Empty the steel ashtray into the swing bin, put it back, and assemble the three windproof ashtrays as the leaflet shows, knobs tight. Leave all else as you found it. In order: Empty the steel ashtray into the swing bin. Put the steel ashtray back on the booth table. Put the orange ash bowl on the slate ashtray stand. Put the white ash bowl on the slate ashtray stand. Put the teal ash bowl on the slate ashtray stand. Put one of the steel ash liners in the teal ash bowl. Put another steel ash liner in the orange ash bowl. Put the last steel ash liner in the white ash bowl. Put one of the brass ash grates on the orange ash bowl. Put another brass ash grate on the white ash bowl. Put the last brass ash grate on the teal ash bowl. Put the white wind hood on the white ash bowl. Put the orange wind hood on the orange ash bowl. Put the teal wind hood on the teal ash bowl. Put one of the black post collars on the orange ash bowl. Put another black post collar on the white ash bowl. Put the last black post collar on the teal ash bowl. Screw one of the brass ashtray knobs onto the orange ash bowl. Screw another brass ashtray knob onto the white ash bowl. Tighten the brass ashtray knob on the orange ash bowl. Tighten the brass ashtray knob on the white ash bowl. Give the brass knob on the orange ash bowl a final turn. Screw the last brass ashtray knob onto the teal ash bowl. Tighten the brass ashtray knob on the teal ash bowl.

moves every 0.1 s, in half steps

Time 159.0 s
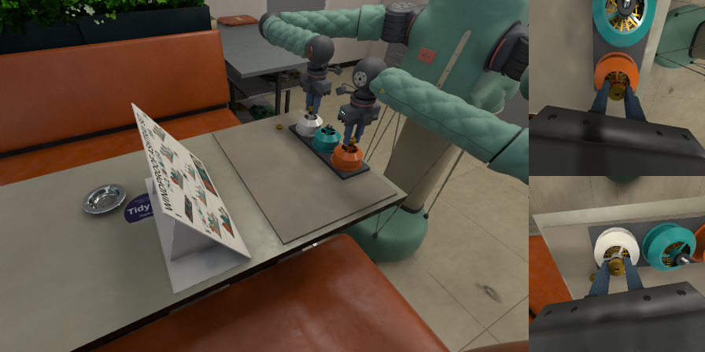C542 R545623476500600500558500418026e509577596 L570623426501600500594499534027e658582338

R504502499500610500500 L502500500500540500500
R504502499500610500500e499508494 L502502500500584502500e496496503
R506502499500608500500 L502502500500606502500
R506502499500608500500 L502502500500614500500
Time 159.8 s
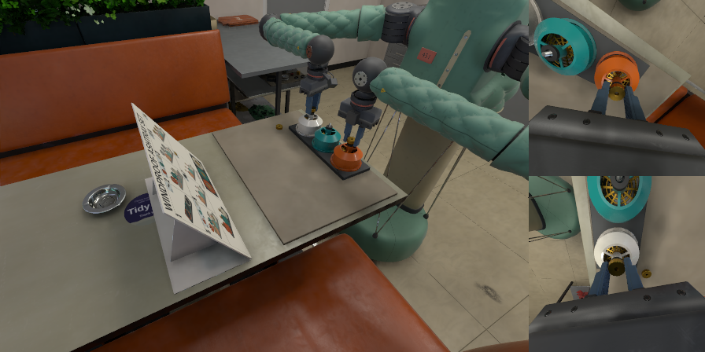C542 R545623476500600500422500437026e510579596 L570623426500600500563500422026e659580338

R504500497500464500500 L502502500500618500500
R504498499500424498500 L502502500500618500500
R502494502500402498500e499496496 L502502502500620500500e496494501
R502494500500394500500 L502502502502618500500
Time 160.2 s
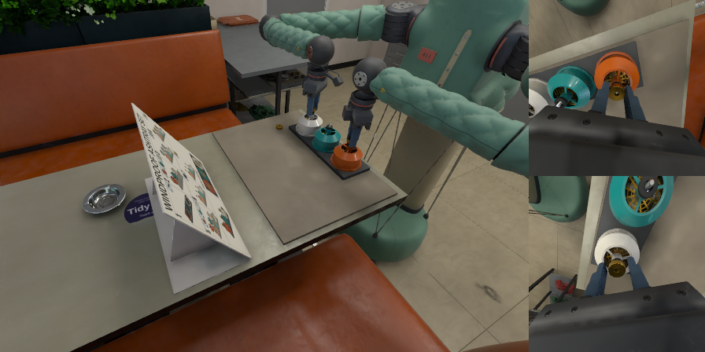C542 R545623476501600500456500410037e510578596 L570623426500600500485500401026e658578338

R502496500500392500500 L502502502502618500500
R504498499500390500500 L504502501500620500500
R502496500500392500500e499498496 L504502501500618500500e496500501
R502496500500392500500 L504502501502620500500
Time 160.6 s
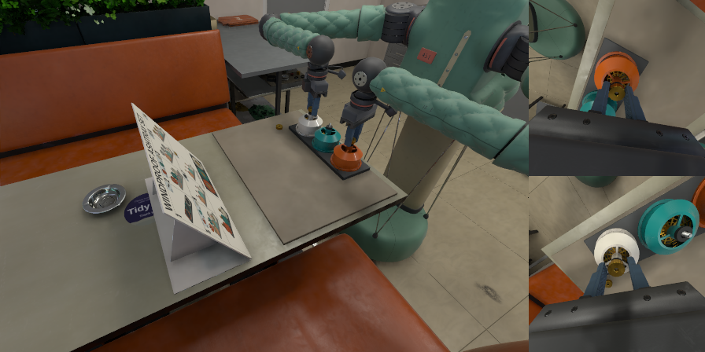C542 R545623476500600500531500405037e509578596 L570623426500600500418500443026e658577338

R504496499500392500500 L504502501502620500500e496498503
R504498499500390500500 L504502501502620500500
R502498500500392500500 L504502501500618500500
R502498500500394500500e499498496 L504502501500616500500e498500498
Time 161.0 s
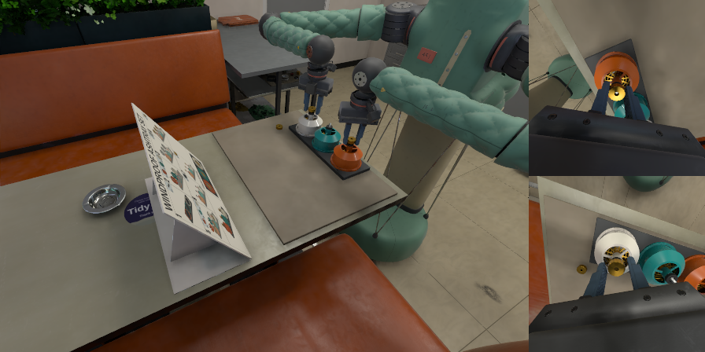C542 R545622476500600500584500446037e509577596 L570623426500600500401500513026e659576337

R504496499500392500500 L504502501500618500500
R504496499500392500500 L504502499500618500500
R504496499500390500500 L504502499500620500500e498498500
R502496500500392500500e499500494 L504502499500618500500
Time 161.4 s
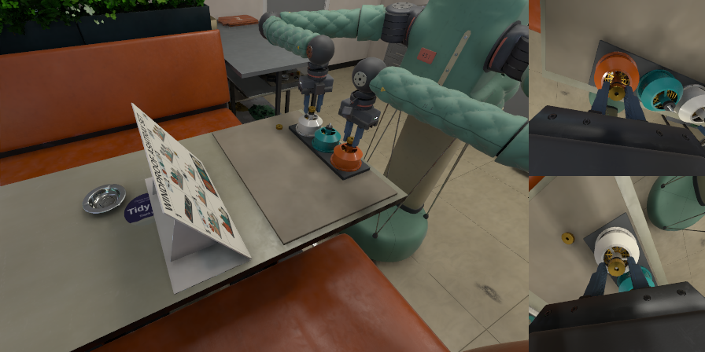C542 R545623476500600500596500529037e509577596 L570623426500600500451500587026e658574337

R502496500500394500500 L504502499500616500500
R502498500500392500500e499496494 L504502499500618500500
R504498499500392500500 L504502499500614500500
R504496499500390500500 L504502499500602500500
